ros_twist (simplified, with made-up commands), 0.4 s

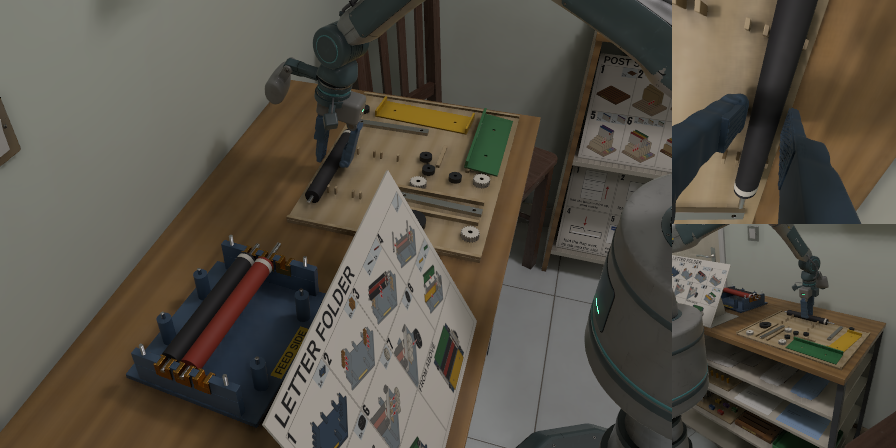R 717 -186 42, 17 0 -99, 99 3 17, 36. Base. Camera 273 839 816, 29 -70 -65, -93 -36 -3

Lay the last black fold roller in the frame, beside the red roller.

twist: {linear: {x: 0.000, y: 0.000, z: -0.024}, angular: {x: 0.00, y: 0.00, z: 0.00}}
gripper: {position: 0.036}
cmd_vel: {linear: {x: 0.000, y: 0.000}, angular: {z: 0.000}}
